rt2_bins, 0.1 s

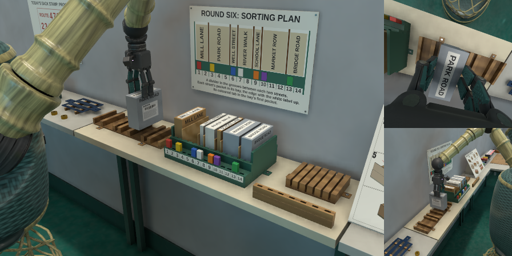R 585 146 184, 0 0 -100, -29 96 0, 57. Base. Camera 46 -1018 585, 50 77 -40, 83 -56 -3

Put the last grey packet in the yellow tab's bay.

0 130 122 145 128 128 128 131 128 128 128
